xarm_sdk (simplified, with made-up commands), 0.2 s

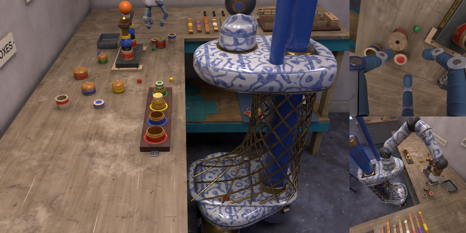R 411 -341 958, 0 0 -100, 100 -7 0, 57, tips 0 -36 146, 32 18 147, -32 18 146. Base. Camera 261 1313 1517, 3 -83 -55, -100 -2 -2
arm.set_servo_cartesian([410.7, -341.4, 958.4, 179.8, 0.0, 86.0])
arm.set_gripper_position(340)
arm.move_thumb(0.0, -36.2, 146.2)
arm.move_index(31.6, 18.4, 146.5)
arm.move_middle(-31.5, 18.3, 146.3)
base.move(0.0, 0.0, 0.0)

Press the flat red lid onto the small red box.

arm.set_servo_cartesian([414.7, -383.0, 928.2, 179.3, 0.5, 81.5])
arm.set_gripper_position(339)
arm.move_thumb(0.0, -36.4, 146.3)
arm.move_index(31.1, 18.4, 146.4)
arm.move_middle(-31.7, 18.2, 146.2)
base.move(-0.1, -0.2, 0.0)
